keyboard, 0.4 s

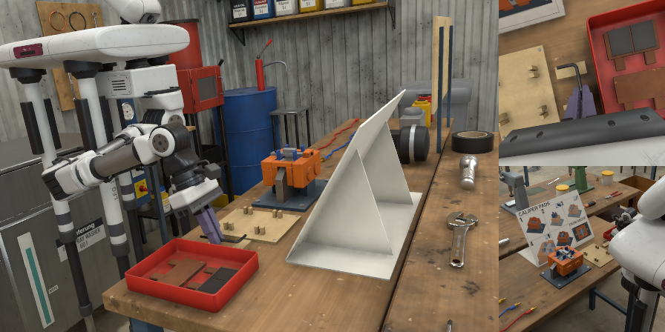R -108 370 770, 32 93 -18, -48 -1 -88, 5. Base. Camera 400, -3 28 96, 99 11 0

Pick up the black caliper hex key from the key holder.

> d8 r79 w12 q11 l5 x5
